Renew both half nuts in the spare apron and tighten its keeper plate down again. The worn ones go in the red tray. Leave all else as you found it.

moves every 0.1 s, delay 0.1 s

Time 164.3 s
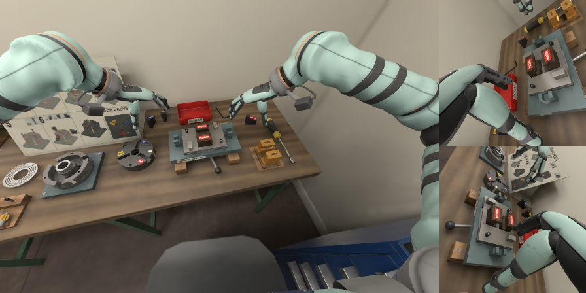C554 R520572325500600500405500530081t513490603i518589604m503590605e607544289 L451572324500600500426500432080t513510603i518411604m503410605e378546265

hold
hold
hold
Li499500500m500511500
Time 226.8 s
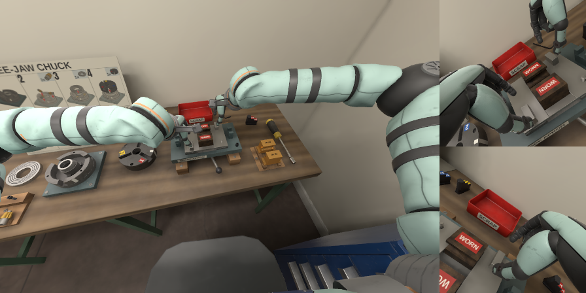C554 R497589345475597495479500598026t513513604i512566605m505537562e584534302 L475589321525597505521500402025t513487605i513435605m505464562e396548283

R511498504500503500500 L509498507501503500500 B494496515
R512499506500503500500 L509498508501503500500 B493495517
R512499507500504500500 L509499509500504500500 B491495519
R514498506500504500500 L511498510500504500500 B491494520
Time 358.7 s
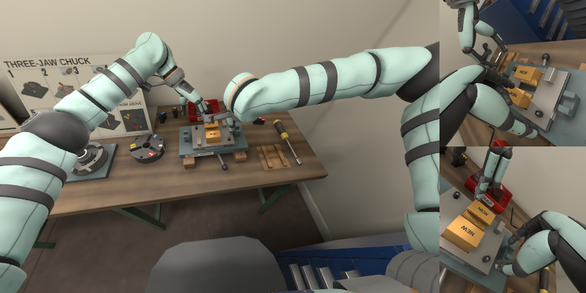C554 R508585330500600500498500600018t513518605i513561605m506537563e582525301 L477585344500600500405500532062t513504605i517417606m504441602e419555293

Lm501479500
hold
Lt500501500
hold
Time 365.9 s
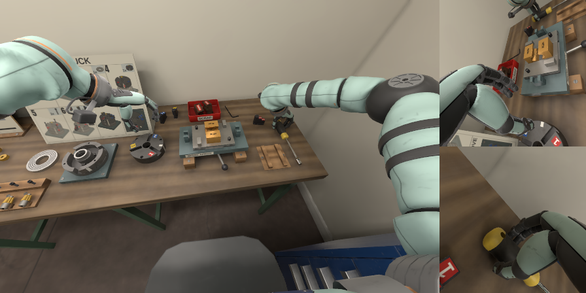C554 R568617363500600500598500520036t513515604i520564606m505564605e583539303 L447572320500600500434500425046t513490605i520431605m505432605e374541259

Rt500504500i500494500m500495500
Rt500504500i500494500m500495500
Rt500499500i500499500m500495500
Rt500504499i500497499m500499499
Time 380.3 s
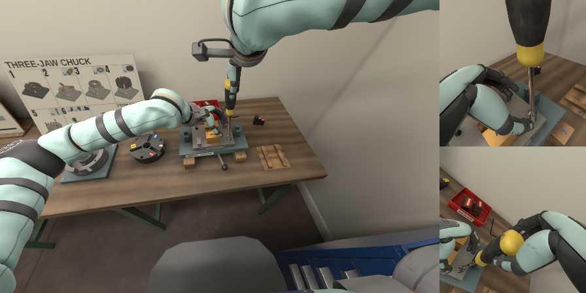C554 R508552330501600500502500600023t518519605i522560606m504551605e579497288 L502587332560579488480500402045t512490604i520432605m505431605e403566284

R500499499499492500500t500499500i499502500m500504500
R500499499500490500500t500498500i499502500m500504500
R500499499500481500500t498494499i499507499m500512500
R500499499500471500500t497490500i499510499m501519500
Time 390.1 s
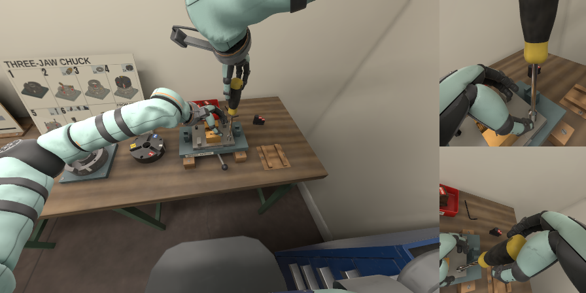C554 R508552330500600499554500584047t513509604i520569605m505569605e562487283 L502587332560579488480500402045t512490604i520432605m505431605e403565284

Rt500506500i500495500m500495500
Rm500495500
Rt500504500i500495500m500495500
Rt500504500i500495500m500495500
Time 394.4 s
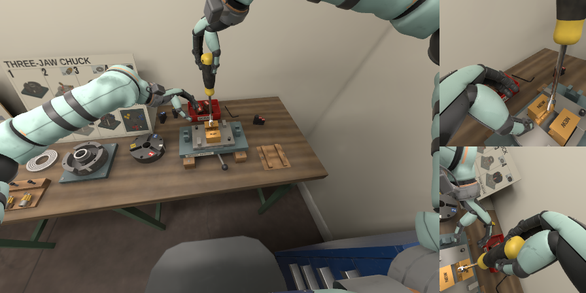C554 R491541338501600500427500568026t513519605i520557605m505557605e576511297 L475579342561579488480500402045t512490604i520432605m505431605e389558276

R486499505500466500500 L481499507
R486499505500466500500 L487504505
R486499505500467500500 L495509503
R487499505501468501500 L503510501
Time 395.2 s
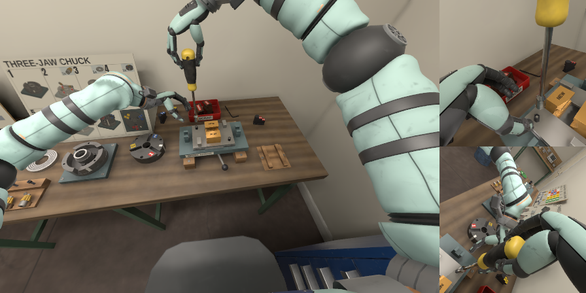C554 R479541343500600500402500479026t513519605i520557605m505557605e552524305 L469585345561579488480500402045t512490604i520432605m505431605e388562274

R500499499500495499500 L505502498
R501499499501498499500
R501499498
hold
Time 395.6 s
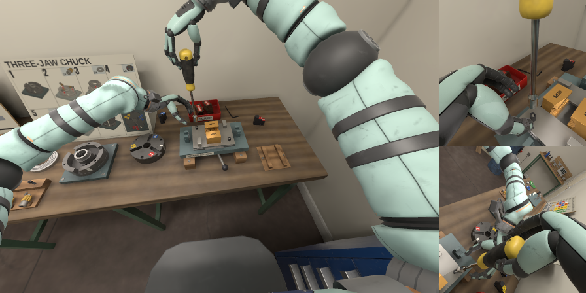C554 R478542344500600500405500469026t513519605i520557605m505557605e545525305 L471587345561579488480500402045t512490604i520432605m505431605e389563274

hold
hold
hold
R502498498
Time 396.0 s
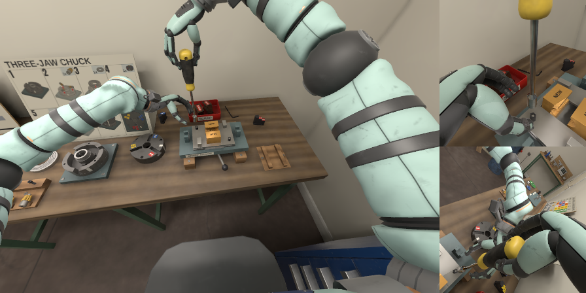C554 R478542344500600501405501469026t513519605i520557605m505557605e545525305 L471587345561579488480500402045t512490604i520432605m505431605e389563274

R503498498
hold
R502498498
Rt502522493m500490496
hold
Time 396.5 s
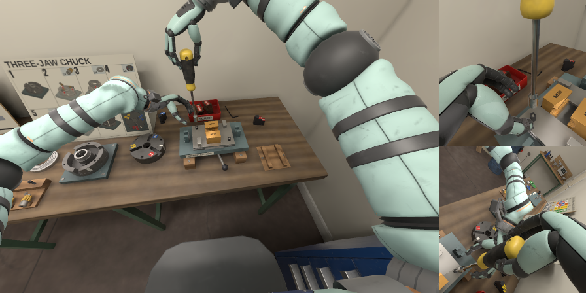C554 R478542344500600501405501469026t513519604i520557605m505557605e546525305 L471587345560579488480500402045t512490604i520432605m505431605e389563274

R501500498 L502500498t501494500i500505500m500505500
R501503498 L505503498
R501505498e497510502 L507506498i500505500m500505500
R501506498e498511502 L509509497t500496500i500505500m500505500
R500507498500501500500e498509502 L509510497t500496500i500505500m500505500
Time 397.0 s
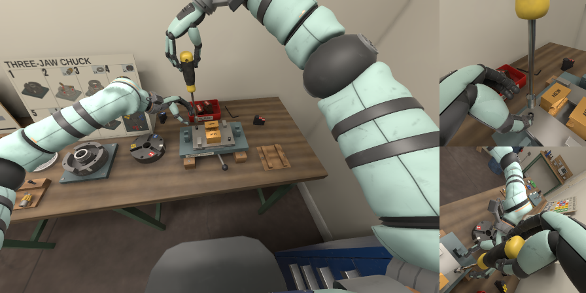C554 R478543344500600501405501469025t513519604i520557606m505557605e546527305 L472589345561579488480500402036t513485604i520436605m505436605e390564275

R500505498 L509508497t500499500i500501500m500501500
R501505497 L508507497t500495499i500503499m500502499
R501504497500500500500 L507505497t500499500i500501500m500501500
R501503498 L504502498t500496500i500503500m500502500
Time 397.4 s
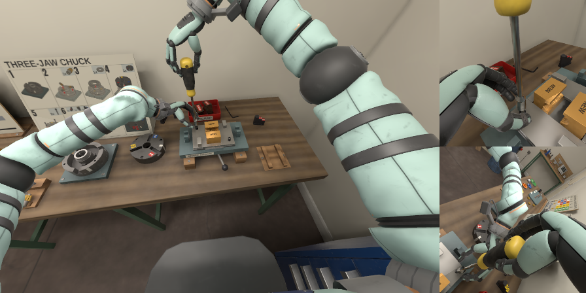C554 R478547344501600501405501470025t513519604i520557606m505557605e547531306 L476594344561579488480500402029t513482604i520440605m505439605e391567275

L502500499t501489498i499506499m500506499
Lt500500501i500499500m500500501
Li500498500
Lt499506501m500497501
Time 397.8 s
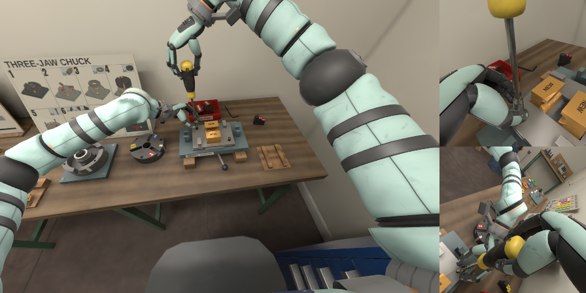C554 R478548344501600500405501470025t513519604i520557606m505557605e547532306 L477595344561579488480500402018t514474603i519444605m505444604e392568275

Lt499496500i500504500m500505500
Lt500494500i500504501
Li500504500
Lt500495500i500505500m500506500
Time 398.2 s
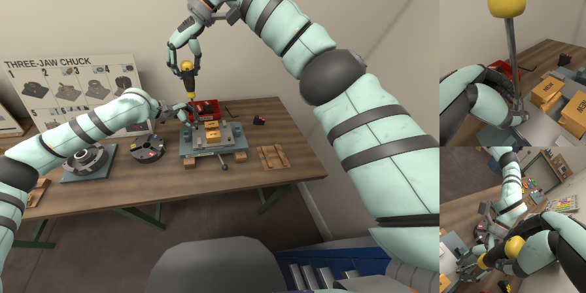C554 R478548344501600500405501470025t513519604i520557606m505557605e547532306 L477595344560579488480500402019t513476605i520444605m505445606e392568275

Lt500495500i500506500m500505500
Lt500495500m500505500
Lt500500499i500506500m500500499
Lt500497499i500502499m500502499
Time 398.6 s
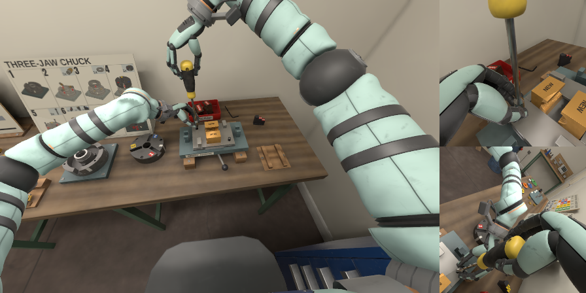C554 R478548344501600500405501470025t513519604i520557606m505557605e547532306 L477595344561579488480500402011t513473605i520449606m505449606e392568275

Lt500492498i500503499m500504498
Lt501490498
Lt500492498
hold
Li499503499
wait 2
R501500499 L501500499t501493498
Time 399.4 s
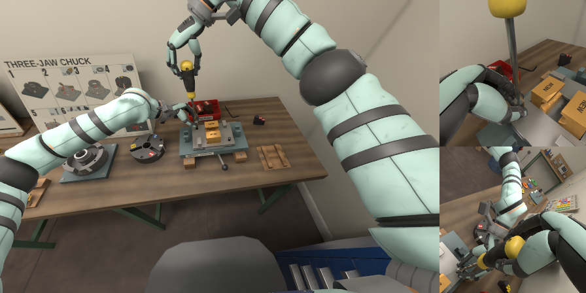C554 R478548344501600500405501470025t513519604i520557606m505557605e547532306 L477595344560579488480500402009t513472605i520450606m506449606e392568275

R501501499 L501502499
R501501498 Lt501492498
R502500498 L502500499
R502499498 L502500500
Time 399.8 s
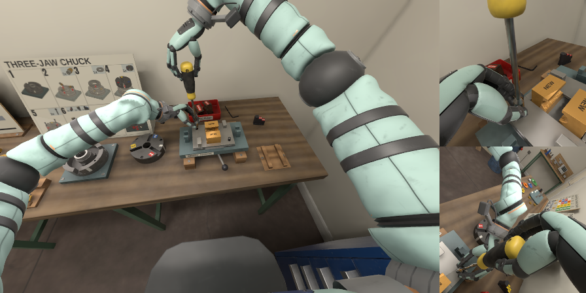C554 R477549344501600500405501470025t513519604i520557606m505557605e547532306 L477596344560579488480500402009t513472605i520450606m506449606e392568275

R501499498 L501499500m500504499
L499499500i499503499
L498499499
R501499499 L498499498
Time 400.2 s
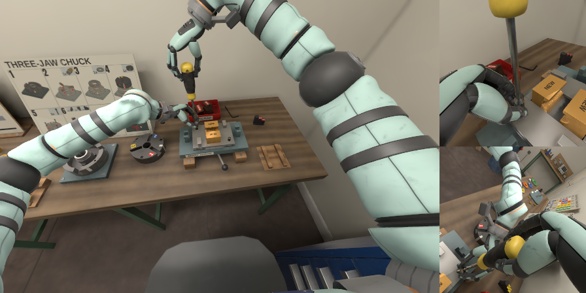C554 R477549344501600500405501470025t513519604i520557606m505557605e547532307 L477596345560579488480500402009t513472605i520450606m506449606e392568276

L499499497
L501499497t500491497i499504498m499505498
L502499497
L503499497
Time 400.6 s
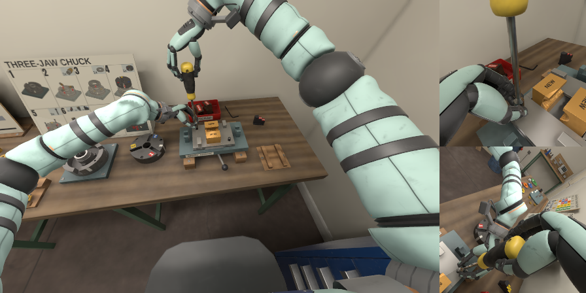C554 R477549344500600500405501470025t513519604i520557606m505558605e547532307 L476596344561579488480500402009t513471605i520450605m506449606e392568275

L504500498t500492498
R502500498 L504500500
hold
R501501499 L501501500
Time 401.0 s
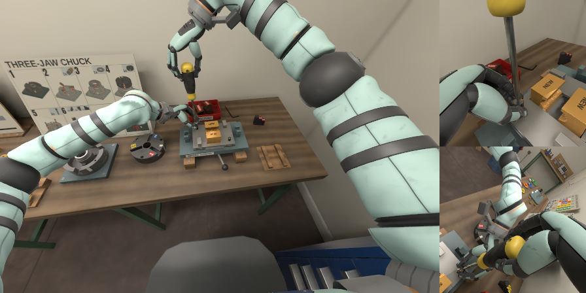C554 R478549344501600500405501470025t513519604i520557605m505558605e547533307 L477596344560579488480500402009t513472605i520451605m505450605e392569275

R501502500 L500501500
L500501500
hold
hold
R501499500 L501499500
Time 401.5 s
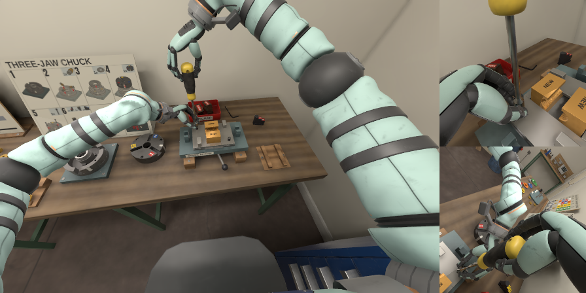C553 R477550344500600500405501470025t513519604i520557605m505557605e547533307 L477596344561579488480500402009t513472605i520451605m505450605e392569276

R501497500 L501496500
hold
L501498500
R502499497 L502498500
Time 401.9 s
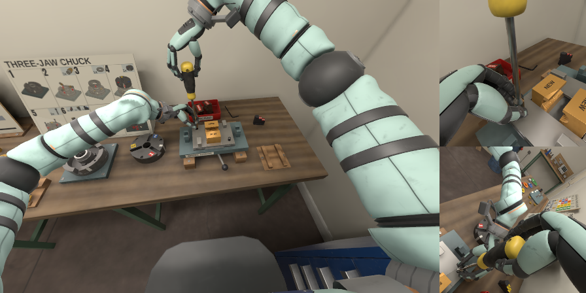C554 R478549344501600500405501470025t513519604i520557605m505557605e547532306 L477596344560579488480500402009t513472605i520451605m505450605e392568275

L503499499
R501499498 L502499500
L500499501
R501500499 L499500500
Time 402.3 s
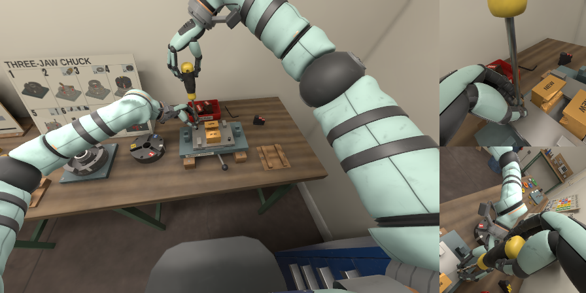C554 R478549344501600500405501470025t513519604i520557605m505557605e547532307 L477596345560579488480500402009t513472605i520451605m505450605e393568276

L498500499
L498499498
L499499497
L500500497
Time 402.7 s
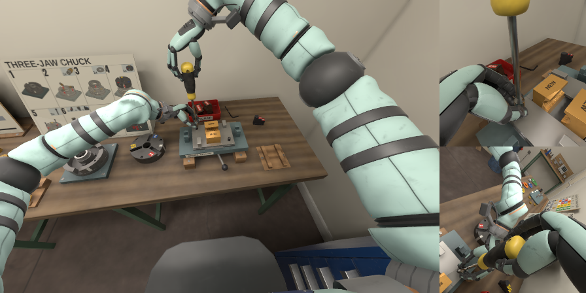C554 R478549344501600500405501470025t513519604i520557605m505557605e547533307 L476596345560579488480500402009t513471605i520450605m505450605e392568275

Ri498488496m500490497 L501500497
L502499497
R501501498 L504499498
L504500500
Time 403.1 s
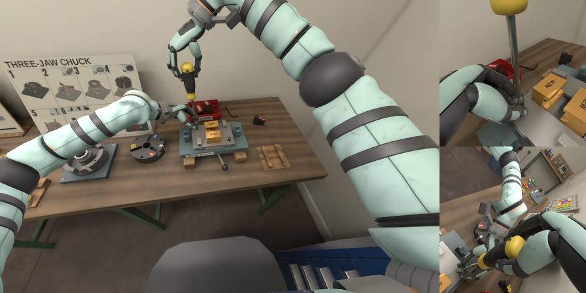C554 R478549344501600500405501470026t513519604i520557605m505558605e547533307 L477596344560579488480500402008t513471605i520450605m505450605e392568275

hold
R502499498 L501499499t500491497i500503500m500503499
R502500499
L501499499
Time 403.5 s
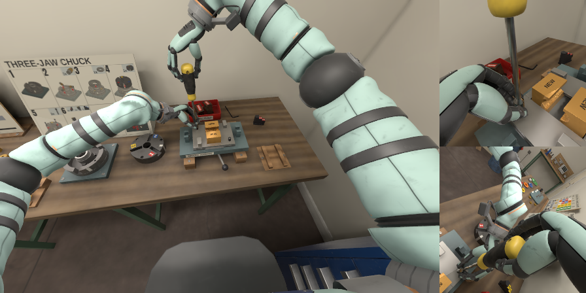C554 R478550344501600500405501470026t513519604i520557605m505558605e548533307 L477597344560579488480500402009t513472605i520450605m505450605e393569275

hold
R501499498
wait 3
L501498500
hold
hold
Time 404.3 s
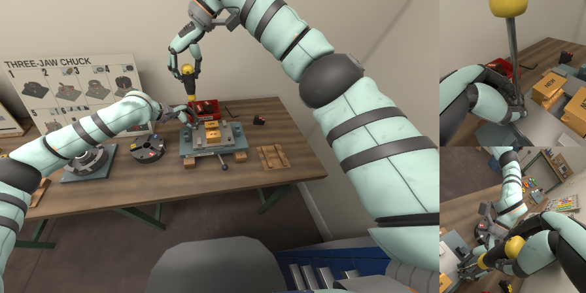C554 R478550344501600500405501470026t513519604i520557605m505558605e548533307 L477597344560579488480500402009t513472605i520451606m505450605e392569275

R502500499t503526491i498486495m500488495 L500496500t500493498m500502500
R502501499t504536485i497481493m499483493 L498493500t500497500i500501500m500501500
R502502499t504537484i497480493 L495488500t500501500i500499500m500499500
R501503499t505538483i497479492m499482493 L493485500t500501500i500499500m500498500
R501502499 L493484500t501502500i500498500m500497500
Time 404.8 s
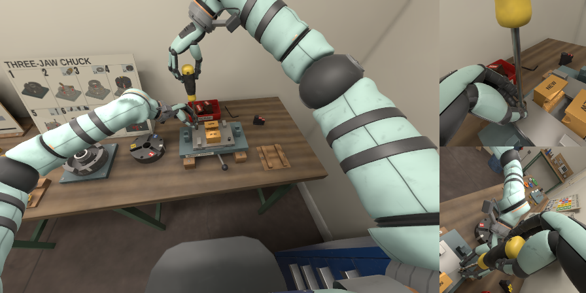C554 R478551344501600500405501470025t513519604i519556605m505557605e548534307 L476595345560579488480500402010t512473605i520450606m505451605e391567275

R501501498500504500500 L493484500t500505500i500494500m500494500
R501499498500524500500 L494486499t500510500i500489500m500489500
R502499499500544500500 L495488499t500514499i500485499m500485499
R503499499500552501500 L498492499t500513500i500487500m500487500
